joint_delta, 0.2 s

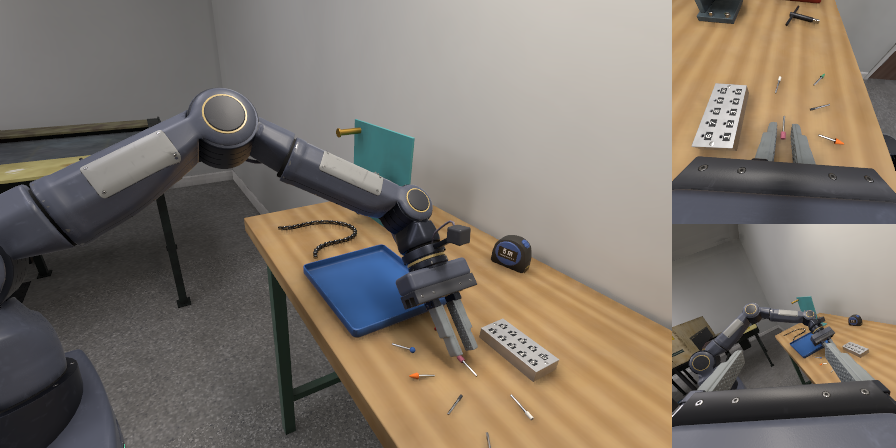R joints 63 10 21 103 57 99 71, 376 -288 315, 30 95 -7, 91 -31 -29, 110. L joints 7 68 20 57 10 57 84, 627 1 29, -2 -73 -68, -100 3 0, 18. Torso joints 511. Camera 275 -281 429, 41 80 -44, 89 -45 0

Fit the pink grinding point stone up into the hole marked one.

L500511499499500491495500
